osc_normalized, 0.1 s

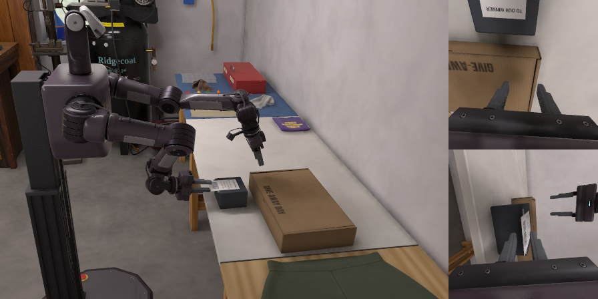R 492 -36 77, 98 14 -17, 17 1 99, 24. L 708 14 159, 31 0 -95, -1 100 0, 50. Base. Camera 287 -1395 902, 17 88 -43, 98 -17 4

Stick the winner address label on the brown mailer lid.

[0.022, 0.001, -0.002, 0.000, 0.000, 0.000, 0.57, 0.000, 0.000, 0.000, 0.000, 0.000, 0.000, 0.08, 0.000, 0.000, 0.000]
